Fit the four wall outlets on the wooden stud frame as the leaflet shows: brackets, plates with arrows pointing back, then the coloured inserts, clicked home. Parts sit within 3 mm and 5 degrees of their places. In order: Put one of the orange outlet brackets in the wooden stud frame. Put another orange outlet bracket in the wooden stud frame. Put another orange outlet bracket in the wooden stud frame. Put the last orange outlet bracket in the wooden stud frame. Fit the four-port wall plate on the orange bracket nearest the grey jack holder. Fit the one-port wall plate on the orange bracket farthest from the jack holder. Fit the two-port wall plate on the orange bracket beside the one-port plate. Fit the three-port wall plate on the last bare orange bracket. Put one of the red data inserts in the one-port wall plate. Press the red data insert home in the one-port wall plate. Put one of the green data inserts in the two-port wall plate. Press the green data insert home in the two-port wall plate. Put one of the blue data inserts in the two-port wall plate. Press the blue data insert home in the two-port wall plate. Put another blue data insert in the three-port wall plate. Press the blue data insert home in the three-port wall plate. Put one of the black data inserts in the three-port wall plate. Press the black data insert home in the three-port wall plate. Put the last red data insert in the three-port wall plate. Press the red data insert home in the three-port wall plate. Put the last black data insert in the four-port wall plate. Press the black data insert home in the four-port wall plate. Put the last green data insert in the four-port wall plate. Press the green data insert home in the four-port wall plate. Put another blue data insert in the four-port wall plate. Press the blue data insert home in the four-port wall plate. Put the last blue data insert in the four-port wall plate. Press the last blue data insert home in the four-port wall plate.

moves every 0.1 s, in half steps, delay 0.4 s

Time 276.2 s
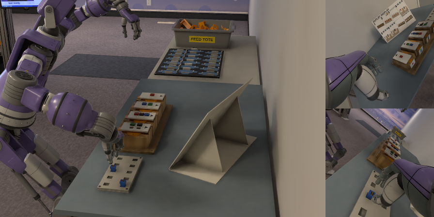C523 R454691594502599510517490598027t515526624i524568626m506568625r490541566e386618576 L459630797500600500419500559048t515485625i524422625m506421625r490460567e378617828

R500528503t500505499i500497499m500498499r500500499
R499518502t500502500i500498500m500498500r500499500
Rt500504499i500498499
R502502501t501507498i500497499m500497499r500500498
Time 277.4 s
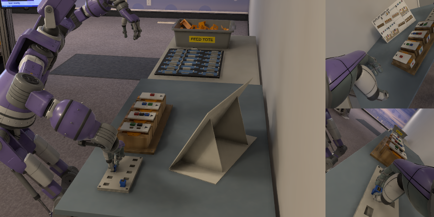C523 R454701596502599510517490598016t515531624i523563626m506562625r490540566e390621576 L459630797500600500419500559048t515485625i524422625m506421625r490460567e378617828

R498476499t501513496i499498498m500498498r500500497
R500494500t501513496i499496498m500496497
Ri499494499m499494498r500500497
Ri499494498r500500497
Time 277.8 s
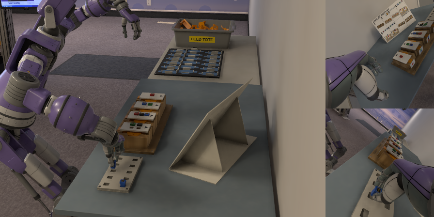C523 R454694596502599510517490598015t515530625i524560626m506560626r490540566e388619576 L459630797500600500419500559048t515485625i524422625m506421625r490460567e378617828

Rr500500497
R503498505502500501500i499494498r500500497
R516486538505500504500
R532474573509500507500r500501497
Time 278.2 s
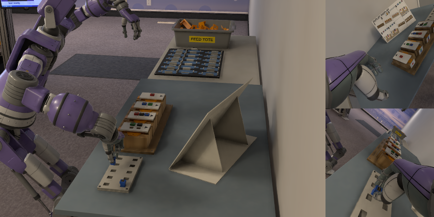C523 R454692596502599510517490598013t515533624i524561626m506561625r490540563e387618576 L459630797500600500419500559048t515485625i524422625m506421625r490460567e378617828

R540466598513500510500
R540466598513500510500
R542466599514500508500r500501499
R542466596514502508500
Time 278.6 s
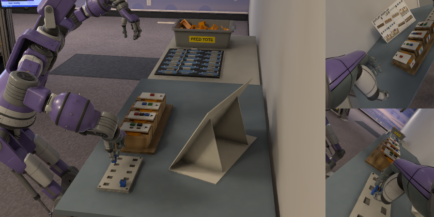C523 R456691601500599512517488598013t515533624i523561625m506560625r490540559e388619576 L459630797500600500419500559048t515485625i524422625m506421625r490460567e378617828

R540466598514502508500
R540466598514500508500m500494497r500501499
R540466598514500508500
R540472592514502508500e560512524
